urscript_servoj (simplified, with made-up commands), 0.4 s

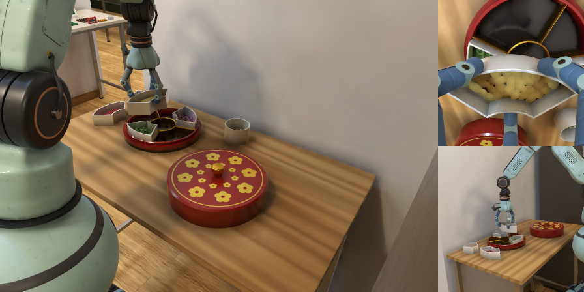R joints -25 24 107 -6 41 66, 412 200 137, 0 0 -100, 80 -60 0, 72, tips 0 -42 146, 35 21 146, -43 24 146. Torso joints 260. Base. Camera -227 -514 556, 69 48 -54, 58 -81 3
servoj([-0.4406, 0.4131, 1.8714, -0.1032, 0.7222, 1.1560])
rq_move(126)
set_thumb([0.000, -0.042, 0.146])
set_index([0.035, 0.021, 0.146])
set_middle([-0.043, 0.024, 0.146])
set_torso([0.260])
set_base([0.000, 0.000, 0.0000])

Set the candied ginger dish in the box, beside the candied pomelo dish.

servoj([-0.5171, 0.5405, 1.7382, -0.1026, 0.7285, 0.9342])
rq_move(153)
set_thumb([0.000, -0.035, 0.145])
set_index([0.027, 0.018, 0.145])
set_middle([-0.030, 0.016, 0.144])
set_base([0.000, 0.000, -0.0001])
